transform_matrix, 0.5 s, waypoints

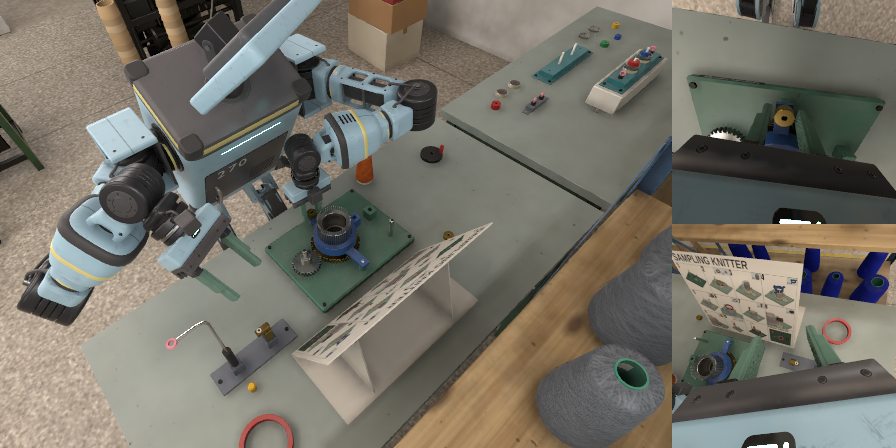R 531 -243 1175, 63 31 -71, 44 -90 0, 60. L 315 47 916, 0 1 -100, 10 100 1, 34. Base. Camera 912 -336 1750, -49 38 -78, 66 75 -4
right matrix: 0.642 0.440 0.629 0.531 0.311 -0.898 0.310 -0.243 0.701 -0.004 -0.713 1.175; gripper: 0.060
left matrix: -0.995 0.095 -0.001 0.315 0.095 0.995 0.006 0.047 0.002 0.006 -1.000 0.916; gripper: 0.034
base: 0.000 0.000 0.000

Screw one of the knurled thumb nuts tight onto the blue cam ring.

right matrix: 0.642 0.439 0.629 0.531 0.311 -0.898 0.310 -0.243 0.701 -0.003 -0.713 1.175
left matrix: -0.584 -0.812 0.005 0.315 -0.812 0.584 0.007 0.047 -0.009 0.000 -1.000 0.916
